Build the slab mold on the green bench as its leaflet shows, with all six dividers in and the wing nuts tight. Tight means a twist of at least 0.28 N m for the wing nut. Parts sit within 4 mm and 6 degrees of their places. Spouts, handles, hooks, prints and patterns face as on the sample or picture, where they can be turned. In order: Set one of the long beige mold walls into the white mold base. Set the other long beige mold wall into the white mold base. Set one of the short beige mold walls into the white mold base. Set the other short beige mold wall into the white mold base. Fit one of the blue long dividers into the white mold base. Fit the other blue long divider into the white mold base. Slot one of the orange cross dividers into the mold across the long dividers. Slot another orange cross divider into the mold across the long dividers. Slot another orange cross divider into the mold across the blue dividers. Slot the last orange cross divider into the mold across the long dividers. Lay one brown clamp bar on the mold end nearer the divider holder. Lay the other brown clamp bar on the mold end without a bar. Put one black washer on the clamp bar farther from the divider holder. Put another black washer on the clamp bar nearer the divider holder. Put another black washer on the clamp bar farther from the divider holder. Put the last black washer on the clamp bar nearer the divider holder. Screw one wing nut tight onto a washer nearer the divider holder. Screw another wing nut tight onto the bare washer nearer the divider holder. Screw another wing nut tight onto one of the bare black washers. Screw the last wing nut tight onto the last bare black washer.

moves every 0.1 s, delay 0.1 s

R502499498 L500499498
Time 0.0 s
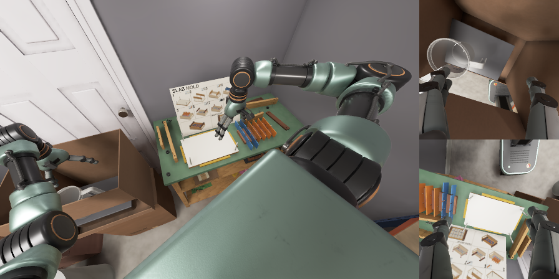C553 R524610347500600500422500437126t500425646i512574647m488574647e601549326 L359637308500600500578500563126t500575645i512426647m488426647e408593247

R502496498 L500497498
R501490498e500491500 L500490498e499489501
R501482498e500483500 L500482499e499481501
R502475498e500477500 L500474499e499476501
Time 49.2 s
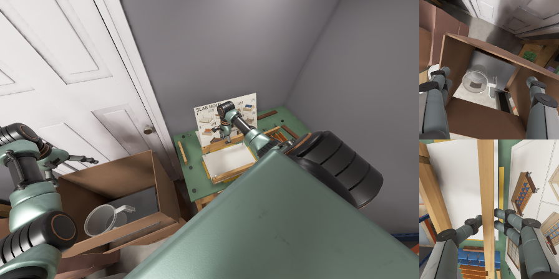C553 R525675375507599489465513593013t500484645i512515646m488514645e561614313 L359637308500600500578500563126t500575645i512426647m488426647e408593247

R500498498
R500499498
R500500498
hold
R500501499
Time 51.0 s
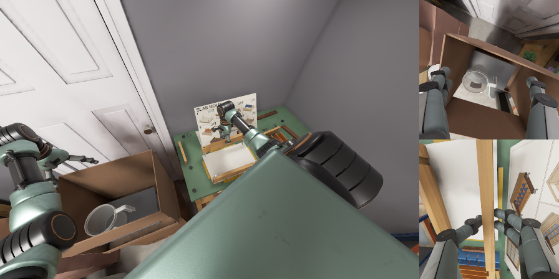C553 R525675376507599489465513593013t500484645i512514646m488514645e561614313 L359638308500600500578500563126t500575645i512426647m488426647e408593247

hold
R501501498
R501500499
R502499501
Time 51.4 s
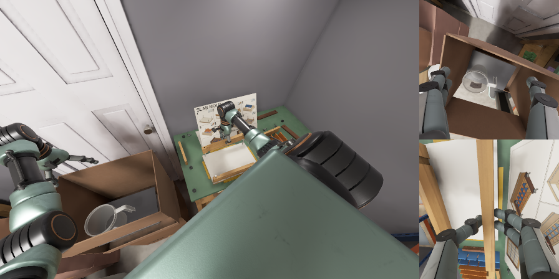C553 R525675376507599489465512593013t500484645i512515646m488514645e561614313 L359637308500600500578500563126t500575645i512426647m488426647e408593247

R502499500
R501499499
hold
R501500499
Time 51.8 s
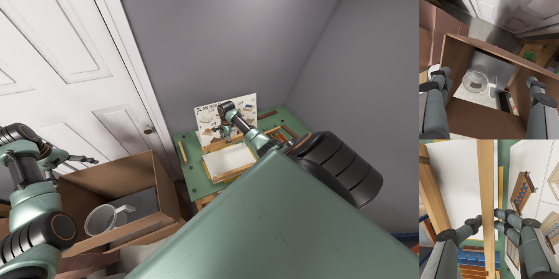C553 R525675376507599489465513593013t500484645i512515646m488514645e562614313 L359638308500600500578500563126t500575645i512426647m488426647e408593247

R500501498
R500500499
R501499501
hold
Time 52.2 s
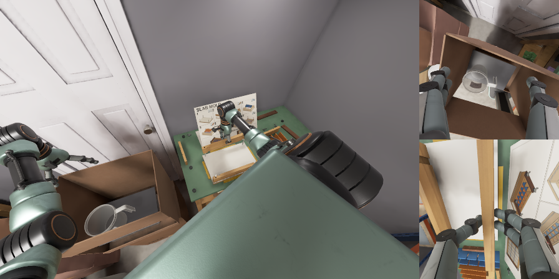C553 R525675376507599489465513593013t500484645i512515646m488514645e561614314 L359637308500600500578500563126t500575645i512426647m488426647e408593247

R502498500
R502497500
R501498499
R500499499
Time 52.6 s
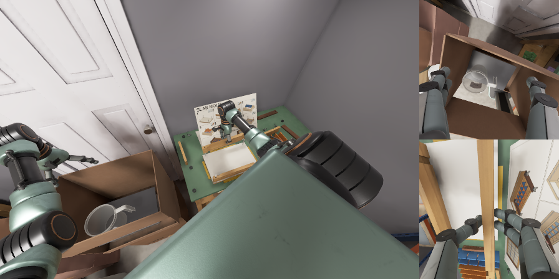C553 R526675376507599489465513593013t500484645i512515646m488514645e562614314 L359638308500600500578500563126t500575645i512426647m488426647e408593247

hold
R500500498
R500500498
R500501498
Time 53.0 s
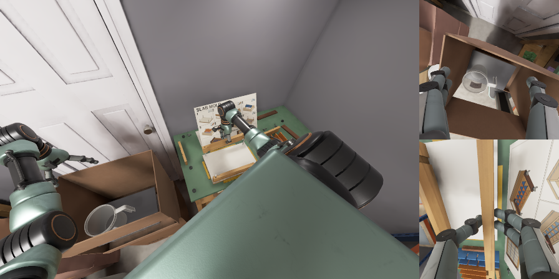C553 R525675376507599489465513593013t500484645i512515646m488514645e561614313 L359637308500600500578500563126t500575645i512426647m488426647e408593247

hold
R500500499
R500500498
R500500498
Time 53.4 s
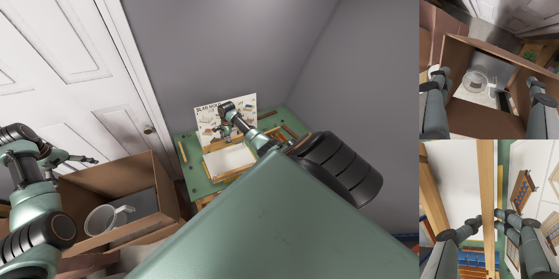C553 R525676376507599489465513593013t500484645i512515646m488514645e561614313 L359638308500600500578500563126t500575645i512426647m488426647e408593247

R500500498
R500500499
R500500499500499500500
R500500499
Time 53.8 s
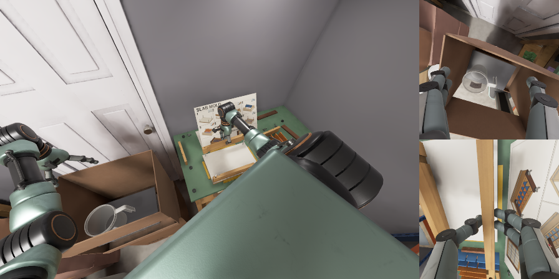C553 R525677376507599489465513593013t500484645i512515646m488514645e561614313 L359637308500600500578500563126t500575645i512426647m488426647e408593247

R500500498
R500500498500500501500
R500500498
R500500499
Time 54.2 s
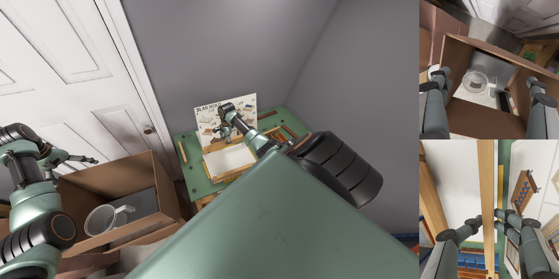C553 R525678376506599489464513593013t500484645i512515646m488514645e561615313 L359637308500600500578500563126t500575645i512426647m488426647e408593247

R500500498
R500500498
R500501498
hold
